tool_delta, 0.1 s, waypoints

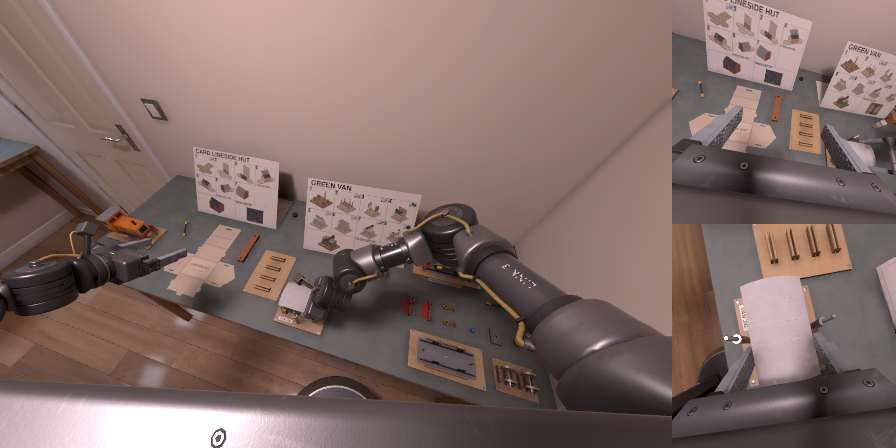R -86 719 281, -39 89 26, 29 -15 95, 80. L -448 487 329, 28 57 77, 95 -5 -31, 110. Base. Camera 805, 0 76 65, 100 0 0

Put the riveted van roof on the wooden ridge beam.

R499499502500500500498 L441508513508495493500
